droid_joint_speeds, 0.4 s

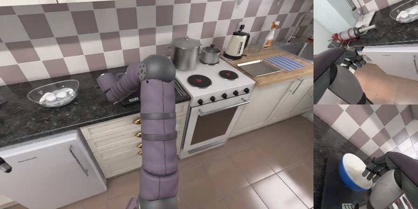R joints 50 19 16 109 -115 49 114, 514 -691 110, -2 -40 -92, 36 -86 37, 60, tips 15 5 139, 21 80 140, 4 79 141, -13 80 136, -28 82 121. L joints -26 17 22 89 130 -67 -124, 483 -78 299, 0 0 -100, -100 0 0, 114, tips 15 24 137, 21 -109 141, 4 -109 141, -13 -110 136, -28 -111 118. Torso joints 528. Camera 9 -78 669, 32 -67 -67, -90 -43 0

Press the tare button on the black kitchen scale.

[0.21, -0.37, -0.10, 0.34, 0.39, -0.43, 0.10, 0.47, 0.000, 0.000, 0.000, 0.000, 0.000, 0.000, 0.000, 0.000, 0.000, 0.000, 0.000, 0.000, 0.000, 0.000, 0.000, 0.00, 0.00, 0.00, 0.00, 0.00, 0.00, 0.00, 0.00, 0.000, 0.000, 0.000, 0.000, 0.000, 0.000, 0.000, 0.000, 0.000, 0.000, 0.000, 0.000, 0.000, 0.000, 0.000, 0.000]
